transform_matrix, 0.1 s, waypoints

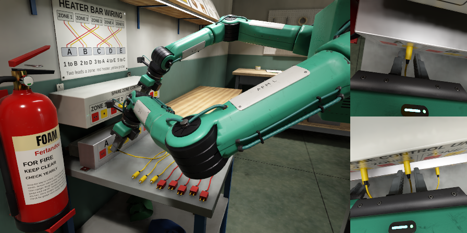R 771 -31 192, 50 -1 -87, -1 -100 1, 23. L 756 174 57, 51 0 -86, 0 -100 0, 23. Base. Camera 272 812 424, 35 -89 -30, -93 -38 3
right matrix: 0.865 -0.005 0.501 0.771 -0.002 -1.000 -0.007 -0.031 0.501 0.005 -0.865 0.192; gripper: 0.023
left matrix: 0.863 -0.004 0.506 0.756 -0.003 -1.000 -0.001 0.174 0.506 -0.001 -0.863 0.057; gripper: 0.023
base: 0.000 0.000 0.000

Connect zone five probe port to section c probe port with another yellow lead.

right matrix: 0.848 -0.183 0.497 0.734 -0.157 -0.983 -0.095 -0.048 0.506 0.003 -0.863 0.197
left matrix: 0.850 0.174 0.497 0.735 0.151 -0.985 0.087 0.176 0.505 0.001 -0.863 0.074
base: 0.001 0.000 0.000
